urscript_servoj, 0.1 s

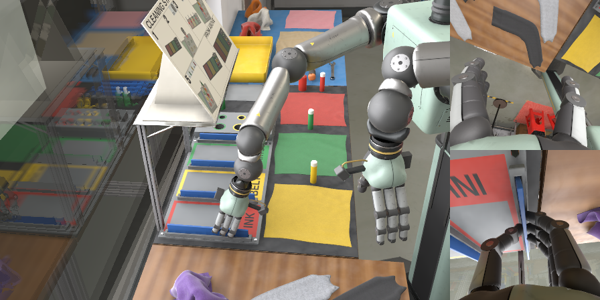R joints 82 -9 -109 50 -64 -14 80, 657 59 48, 34 -5 -94, 32 95 6, 0, tips 0 -10 145, 23 7 146, 0 8 147, -23 9 146. L joints 2 131 8 124 -72 38 -137, 380 413 375, 0 0 -100, 0 -100 0, 126, tips 0 76 145, 23 -74 147, 0 -74 147, -23 -74 147. Torso joints 775. Base. Camera 765 1136 1097, -10 -81 -58, -98 17 -7
servoj([1.4314, -0.1589, -1.9050, 0.8795, -1.1200, -0.2440, 1.3995]) # right
rq_move(255) # right
set_thumb([0.000, -0.010, 0.145]) # right
set_index([0.023, 0.007, 0.146]) # right
set_middle([0.000, 0.008, 0.147]) # right
set_ring([-0.023, 0.009, 0.146]) # right
servoj([0.0340, 2.2823, 0.1403, 2.1620, -1.2483, 0.6671, -2.3979]) # left
rq_move(0) # left
set_thumb([0.000, 0.076, 0.145]) # left
set_index([0.023, -0.074, 0.147]) # left
set_middle([0.000, -0.074, 0.147]) # left
set_ring([-0.023, -0.074, 0.147]) # left
set_torso([0.775])
set_base([0.000, 0.000, 0.0000])

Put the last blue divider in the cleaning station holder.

servoj([1.4288, -0.1657, -1.9057, 0.8588, -1.1234, -0.2307, 1.3874]) # right
set_thumb([0.000, 0.016, 0.129]) # right
set_index([0.023, -0.007, 0.140]) # right
set_middle([0.000, -0.008, 0.139]) # right
set_ring([-0.023, -0.005, 0.140]) # right
set_base([0.000, 0.000, -0.0003])
